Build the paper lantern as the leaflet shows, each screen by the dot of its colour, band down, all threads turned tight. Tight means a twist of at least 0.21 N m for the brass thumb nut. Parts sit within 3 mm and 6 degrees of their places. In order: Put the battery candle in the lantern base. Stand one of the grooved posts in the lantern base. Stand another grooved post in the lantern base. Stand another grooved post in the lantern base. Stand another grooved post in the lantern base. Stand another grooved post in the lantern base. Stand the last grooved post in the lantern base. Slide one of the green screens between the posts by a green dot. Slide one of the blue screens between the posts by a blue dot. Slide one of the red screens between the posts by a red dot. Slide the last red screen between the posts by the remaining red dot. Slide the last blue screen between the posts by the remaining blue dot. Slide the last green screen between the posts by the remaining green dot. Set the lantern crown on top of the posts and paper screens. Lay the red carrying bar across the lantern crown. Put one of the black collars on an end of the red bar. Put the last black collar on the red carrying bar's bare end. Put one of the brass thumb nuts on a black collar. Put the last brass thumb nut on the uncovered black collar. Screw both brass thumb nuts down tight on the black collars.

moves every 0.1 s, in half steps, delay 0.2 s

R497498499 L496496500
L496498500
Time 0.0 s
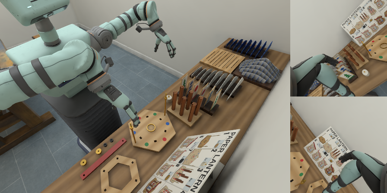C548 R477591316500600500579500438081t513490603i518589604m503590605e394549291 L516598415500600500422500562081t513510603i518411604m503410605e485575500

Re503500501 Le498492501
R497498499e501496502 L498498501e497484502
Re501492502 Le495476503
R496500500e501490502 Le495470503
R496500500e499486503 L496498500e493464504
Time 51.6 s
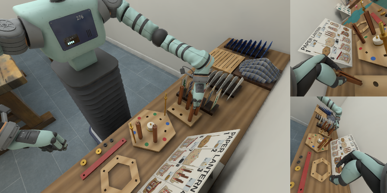C548 R427599294500600500600500508016t513520604i513560605m505536562e337539315 L547633355500600500525500597007t513475604i513447605m506463554e513587436

Lt500502500i500498500
Lt500503500i500498500
Lt500506500i500495500m500500501
Li500495500m500500502
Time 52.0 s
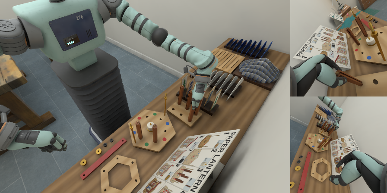C548 R426598294500600500600500508016t513520604i513560605m505536562e336539315 L547633355500600499529501596009t513476604i513445605m506463555e513587436

Li500496500m500500505
Lm500500505
Lt500501500i500499500m500500505
hold
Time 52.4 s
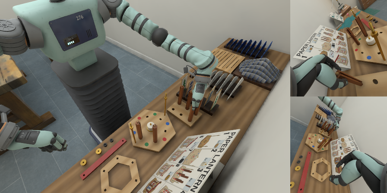C548 R427599294500600500600500508016t513520604i513560605m505536562e337539315 L547633355500600500529500596017t513482604i513440605m506464558e513587436

L500496503500494500500
L500496503500462500500
L500498503500426500500
L498498504500410500500
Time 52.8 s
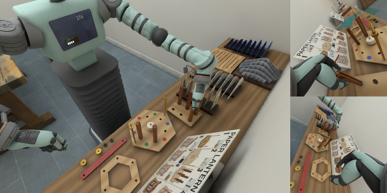C548 R427598294500600500600500508016t513520604i513560605m505536562e337539315 L547633355500600500527500596018t513482604i513439605m506464562e513587436

L497496502500408500500
L497496502498408501500
L498496501497414500500e476526486
L500496500499446498500
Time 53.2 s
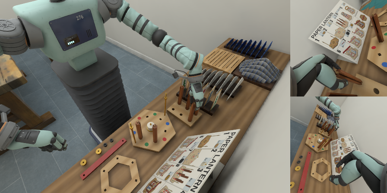C548 R427598294500600500600500508016t513520604i513560605m505536562e336539315 L547633356500600501466499594018t513482604i513439605m506464562e513593446

L500498500500480500500
L500498503500496500500
hold
hold
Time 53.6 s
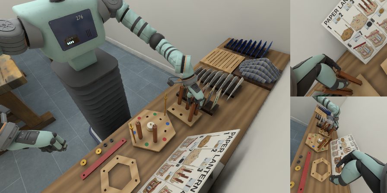C548 R426599294500600501600500508016t513520604i513560605m505536562e337539315 L547633355500600500431500573018t513482604i513439605m506464562e510597444

L500496503501498502500t500499500i500501500
L501498502t500497500i500503500
L501498502t500495500i500505500
Lt500495500i500505500
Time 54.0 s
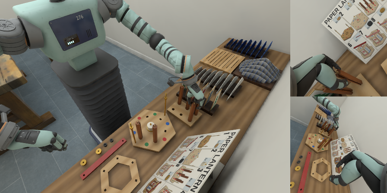C548 R427598294500600500600500508016t513520604i513560605m505536562e337539315 L547633356500600500430499572018t513482604i513440605m506464562e510596443

Lt500496500i500506500
Lt500496500i500506500
Lt500496500i500506500
Lt500501500i500503500
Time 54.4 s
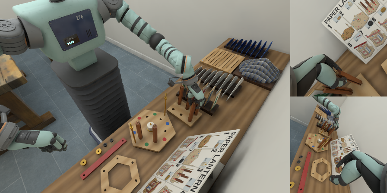C548 R427599294500600500600500508016t513520604i513560605m505536562e337539315 L547633355499600500430499572009t513477604i513446606m506464562e510596443

Lt500497499i501505498
Lt500492498i501509497m500500497
Li501507497
L500496503t501490498i501507498
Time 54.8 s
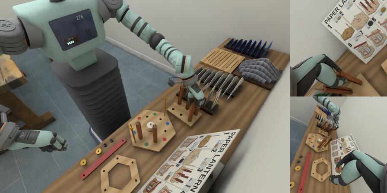C548 R426599294500600500600500508016t513520604i513560605m505536562e337539315 L547633356499600500430499572008t513477605i513449605m506464562e510596443

L498488504m500500497
L500480503
L500470503t501492498m500500497
L500464503
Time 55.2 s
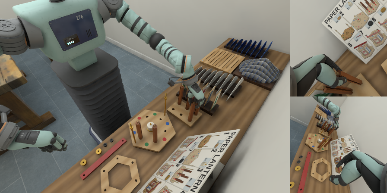C548 R427599294500600500600500508016t513520604i513560605m505536562e337539315 L547632356499600500430499572007t513475605i513448605m506463558e510596443

L500476503i501509498m500500497
L500490503
hold
L500496503m500499498
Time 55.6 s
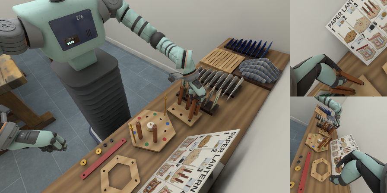C548 R426598294500600500600500508016t513520604i513560605m505536562e337539315 L547627356499600500430499572007t513475605i513448606m506463555e511595443

L497494502
L488482501500506500500
L476470501500514500500
L460474501500524500500
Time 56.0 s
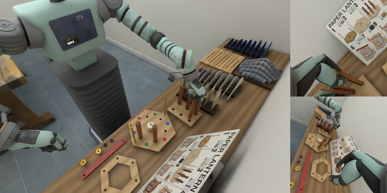C548 R427599294500600500600500508016t513520604i513560605m505536562e337539315 L547626356499600500431499572007t513475605i513448606m506462553e511595443

L444484500500532500500
L439490499498536501500
L438490498498538501500
L438490498498536501500
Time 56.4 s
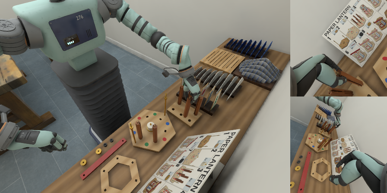C548 R426599294500600500600500508016t513520604i513560605m505536562e337539315 L537622355500600500447500585007t513475605i513448606m506462553e511596446

L439490499501536502500
L439490499501536502500
L439490497498536501500
L440490498498536501500
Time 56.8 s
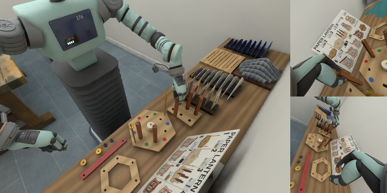C548 R427599294500600500600500508016t513520604i513560605m505536562e337539315 L525621354500600500469500595007t513475605i513448606m506462553e511596447

L439490499498536501500
L439490499498536501500
L439490499501536502500
L438490498501538502500
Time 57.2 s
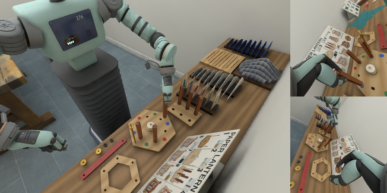C548 R427599294500600500600500508016t513520604i513560605m505536562e337539315 L510619353500600499499501600007t513475605i513449606m506462553e510597447

L439490497498538501500
L440488498498536501500
L440490501500536500500
L439490499500536500500
